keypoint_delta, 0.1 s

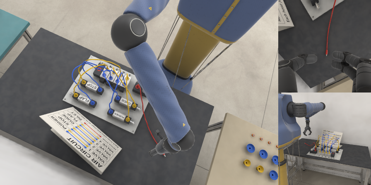R 234 1066 58, 3 100 2, 85 -4 52, 40, tips 0 -32 158, 15 31 160, -15 30 160. Base. Camera 1251, 10 94 32, 99 -10 0

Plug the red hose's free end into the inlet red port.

R524551489500499498492502495i500500500m500499499 B500500500
